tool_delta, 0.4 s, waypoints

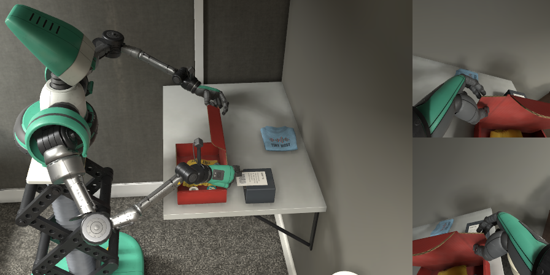R 78 1187 1365, 19 58 80, 97 1 -24, 26, tips 15 27 125, 24 67 125, 6 67 126, -10 40 66, -22 39 60. L 53 1185 1714, 30 57 -76, -93 -1 -37, 25, tips 15 -27 124, 23 -67 125, 6 -67 125, -10 -40 66, -21 -39 60. Base. Camera 1381, 0 61 79, 100 0 0

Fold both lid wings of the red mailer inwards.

R501503501503500498481t500510500i500490501m500489500r500500500l501500499 L502498505498500501487t500494500i500507500m500509500r500500500l500500500 B500500500
